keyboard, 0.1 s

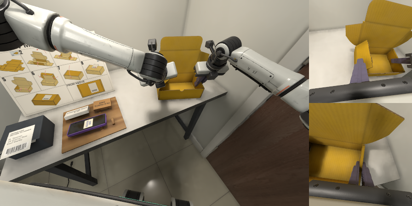R 238 413 504, -3 92 40, 100 0 9, 9. L 29 341 446, 13 69 71, 95 -28 10, 0. Base. Head 9 49. Camera 1208, 0 75 66, 100 0 0

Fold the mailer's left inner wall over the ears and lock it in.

R> x9 L> d7 f7 w7 k4 e1 j1
